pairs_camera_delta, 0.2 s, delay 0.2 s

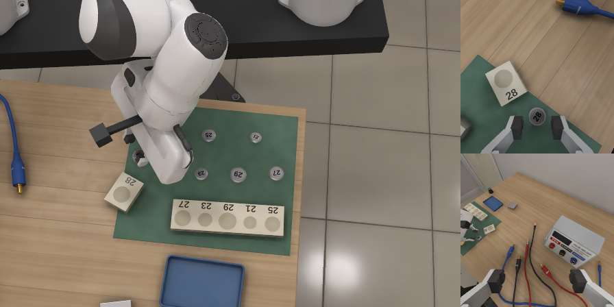R -529 -83 770, 39 84 38, -85 48 -20, 80. L -161 -10 1030, -46 56 69, -50 -81 32, 34. Camera 999, 2 -38 -93

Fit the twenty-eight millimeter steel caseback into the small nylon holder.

L: position x=+0 y=+5 z=+12
